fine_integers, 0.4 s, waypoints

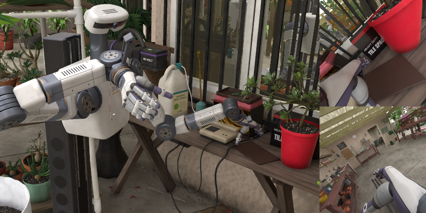R 454 -406 547, 94 2 -35, 4 -100 7, 96, tips 15 -12 123, 21 106 124, 4 106 125, -13 107 122, -28 104 102. L 582 485 67, 5 7 -100, -61 -79 -9, 96, tips 15 28 114, 21 -122 114, 4 -123 115, -13 -123 111, -28 -118 92. Base. Camera 783 -1313 897, -32 88 -35, 94 35 2
45382,-40612,54702,25567,1133,17668,9600,1494,-1202,12307,2112,10565,12424,394,10633,12532,-1255,10668,12163,-2811,10437,10222,58193,48546,6656,-28906,9903,-336,9600,1469,2768,11374,2096,-12194,11360,413,-12257,11495,-1255,-12320,11099,-2831,-11754,9187,0,0,0

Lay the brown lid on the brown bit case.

45360,-40627,54708,25564,1129,17677,9600,1492,-1200,12307,2112,10562,12425,393,10631,12533,-1256,10666,12164,-2812,10435,10223,61985,48690,2456,-28850,11468,778,9600,1531,2830,11325,2096,-12144,11336,414,-12195,11485,-1266,-12241,11082,-2896,-11862,9081,13,-16,4
